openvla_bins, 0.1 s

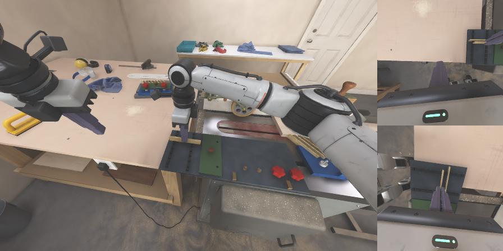R -15 50 506, 0 72 70, 18 -68 71, 3. L -260 11 366, 0 47 88, 100 -1 0, 0. Base. Head 0 44. Camera 1376, 0 -72 -69

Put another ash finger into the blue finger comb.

149 128 127 129 134 134 1 128 128 128 128 128 128 1 128 128 128 128 128
